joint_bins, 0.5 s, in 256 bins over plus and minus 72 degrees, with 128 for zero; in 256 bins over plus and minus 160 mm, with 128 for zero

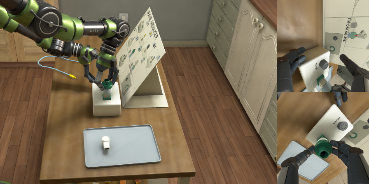R joints -8 38 36 -7 -111 -11, 599 -163 142, 4 2 -100, 95 31 4, 36, tips 0 -27 144, 12 26 146, -12 27 146. L joints -16 27 26 135 -35 38, 667 -41 97, 47 -45 -76, 60 -46 65, 90, tips 0 54 146, 12 -54 146, -12 -53 146. Torso joints 832. Base. Camera -55 -1148 980, 52 62 -59, 79 -61 6

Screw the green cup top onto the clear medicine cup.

137 114 153 181 144 223 43 128 128 128 128 128 128 128 128 128 128 128 129 128 128 128 182 128 128 128 128 128 128 128 128 128 128 128 128 128
